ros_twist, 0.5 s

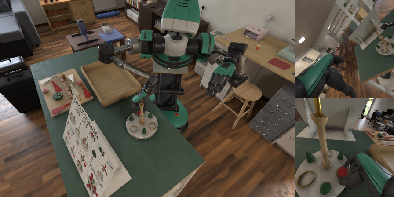R 513 -216 43, 40 12 -91, 26 -96 -1, 20, tips 15 22 124, 15 70 125, 7 45 63, -10 43 56, -22 42 51. L 556 149 309, 42 -6 -90, -65 67 -35, 96, tips 15 12 123, 21 -106 124, 4 -106 125, -13 -107 122, -28 -104 102. Base. Camera 1109 -154 834, -67 -2 -74, -5 100 2

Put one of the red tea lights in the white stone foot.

right_twist: {linear: {x: -0.001, y: 0.000, z: -0.003}, angular: {x: 0.00, y: 0.00, z: 0.00}}
right_gripper: {position: 0.027}
right_thumb: {thumb_x: -0.001, thumb_y: -0.030, thumb_z: 0.004}
right_index: {index_x: -0.002, index_y: 0.030, index_z: 0.005}
right_middle: {middle_x: 0.000, middle_y: 0.000, middle_z: 0.000}
right_ring: {ring_x: 0.000, ring_y: 0.000, ring_z: 0.000}
right_little: {little_x: 0.000, little_y: 0.000, little_z: 0.000}
left_twist: {linear: {x: 0.000, y: 0.000, z: 0.000}, angular: {x: 0.00, y: 0.00, z: 0.00}}
left_gripper: {position: 0.096}
left_thumb: {thumb_x: 0.000, thumb_y: 0.000, thumb_z: 0.000}
left_index: {index_x: 0.000, index_y: 0.000, index_z: 0.000}
left_middle: {middle_x: 0.000, middle_y: 0.000, middle_z: 0.000}
left_ring: {ring_x: 0.000, ring_y: 0.000, ring_z: 0.000}
left_little: {little_x: 0.000, little_y: 0.000, little_z: 0.000}
cmd_vel: {linear: {x: 0.000, y: 0.000}, angular: {z: 0.000}}
